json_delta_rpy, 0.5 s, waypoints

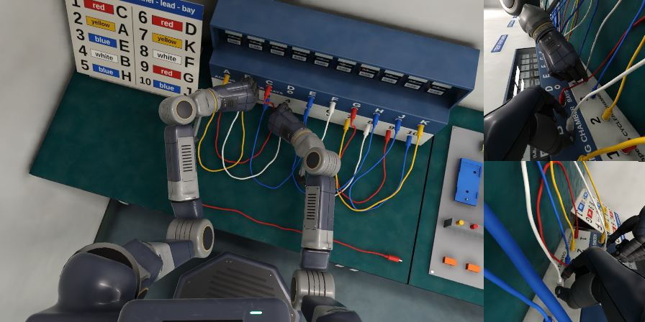R 625 19 51, 81 3 -58, -2 100 3, 0, tips 16 38 124, 17 59 126, 7 45 63, -10 43 56, -22 42 51. L 627 136 134, 81 1 -59, -3 100 -3, 13, tips 15 -27 124, 15 -67 125, 7 -44 74, -10 -40 65, -22 -39 60. Base. Camera 149 -10 1148, 27 9 -96, 29 -96 -1

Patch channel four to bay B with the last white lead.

{"right": {"position": {"x": 8.9, "y": -1.3, "z": 1.2}, "rotation": {"roll": 0.0, "pitch": -0.1, "yaw": -0.1}, "thumb": {"thumb_x": 4.0, "thumb_y": 33.0, "thumb_z": -16.0}, "index": {"index_x": 4.7, "index_y": -32.0, "index_z": -16.9}, "middle": {"middle_x": -0.9, "middle_y": 0.1, "middle_z": 0.3}, "ring": {"ring_x": -0.2, "ring_y": 0.2, "ring_z": -0.2}, "little": {"little_x": 0.4, "little_y": -0.7, "little_z": 0.8}}, "left": {"position": {"x": 0.2, "y": 0.0, "z": -0.1}, "thumb": {"thumb_x": 0.1, "thumb_y": -0.1, "thumb_z": 0.0}, "index": {"index_x": -0.2, "index_y": 0.3, "index_z": -0.1}, "middle": {"middle_x": 0.0, "middle_y": -0.1, "middle_z": 0.4}, "ring": {"ring_x": -0.1, "ring_y": -0.4, "ring_z": -0.1}, "little": {"little_x": 0.2, "little_y": 0.0, "little_z": 0.1}}, "base": {"forward": 0.1, "left": 0.0, "turn_left": 0.0}}
